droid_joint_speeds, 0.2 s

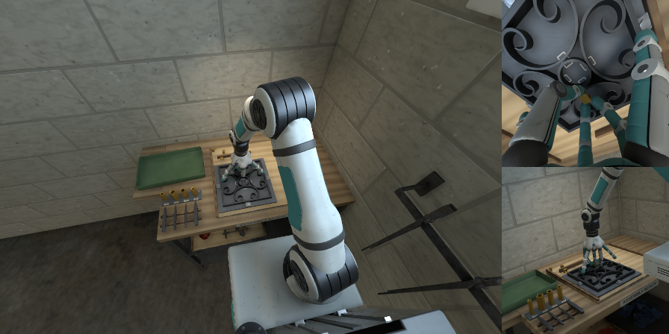R joints -13 39 106 0 35 12, 569 116 77, 1 0 -100, 100 1 1, 18, tips 0 -17 146, 102 -33 138, 10 14 146, -10 14 146, -102 -33 138. Torso joints 777. Base. Camera 15 174 854, 59 -11 -80, -18 -98 0

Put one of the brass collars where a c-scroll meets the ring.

[0.01, -0.01, 0.06, 0.04, -0.05, -0.07, 0.98, 0.000, 0.000, 0.000, 0.000, 0.000, 0.000, 0.000, 0.000, 0.000, 0.000, 0.000, 0.000, 0.000, 0.000, 0.000, 0.000, 0.000, 0.000, 0.00]
